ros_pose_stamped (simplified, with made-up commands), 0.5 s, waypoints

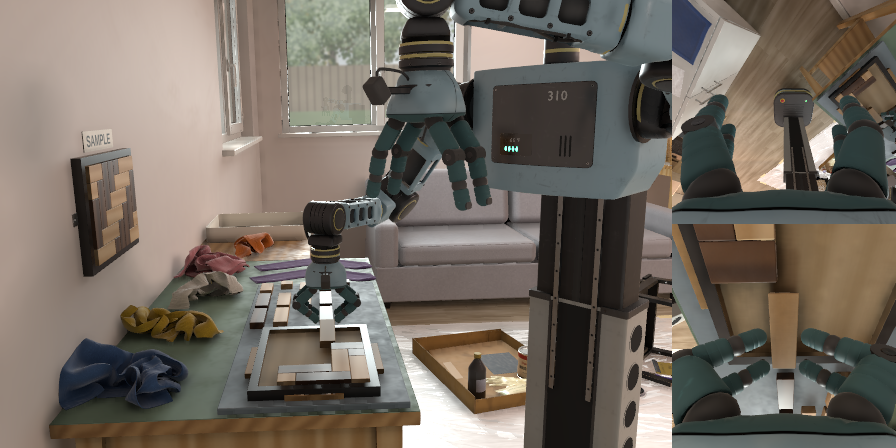R 344 -329 57, 0 0 -100, 76 -65 0, 29, tips 19 -23 109, 19 23 109, -19 23 109, -19 -22 109. L 560 109 396, 0 0 -100, 0 -100 0, 112, tips 19 66 131, 19 -66 131, -19 -66 131, -19 66 131. Camera 1074 537 491, -65 -74 -20, -75 66 -2
right_pose: {position: {x: 0.3444, y: -0.3293, z: 0.0569}, orientation: {x: 0.907, y: 0.420, z: 0.002, w: 0.000}}
right_gripper: {position: 0.0291}
right_thumb: {thumb_x: 0.0186, thumb_y: -0.0226, thumb_z: 0.1093}
right_index: {index_x: 0.0186, index_y: 0.0227, index_z: 0.1092}
right_middle: {middle_x: -0.0186, middle_y: 0.0230, middle_z: 0.1092}
right_ring: {ring_x: -0.0186, ring_y: -0.0224, ring_z: 0.1093}
left_pose: {position: {x: 0.5603, y: 0.1087, z: 0.3961}, orientation: {x: -1.000, y: 0.000, z: 0.001, w: 0.001}}
left_gripper: {position: 0.1117}
left_thumb: {thumb_x: 0.0186, thumb_y: 0.0661, thumb_z: 0.1310}
left_index: {index_x: 0.0186, index_y: -0.0661, index_z: 0.1310}
left_middle: {middle_x: -0.0186, middle_y: -0.0661, middle_z: 0.1310}
left_ring: {ring_x: -0.0186, ring_y: 0.0662, ring_z: 0.1310}

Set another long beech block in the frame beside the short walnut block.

right_pose: {position: {x: 0.3446, y: -0.3285, z: 0.0340}, orientation: {x: 0.906, y: 0.419, z: -0.048, w: 0.022}}
right_gripper: {position: 0.0292}
right_thumb: {thumb_x: 0.0186, thumb_y: -0.0219, thumb_z: 0.1091}
right_index: {index_x: 0.0186, index_y: 0.0233, index_z: 0.1092}
right_middle: {middle_x: -0.0186, middle_y: 0.0231, middle_z: 0.1093}
right_ring: {ring_x: -0.0186, ring_y: -0.0224, ring_z: 0.1092}
left_pose: {position: {x: 0.5602, y: 0.1087, z: 0.3962}, orientation: {x: -1.000, y: -0.001, z: 0.001, w: 0.000}}
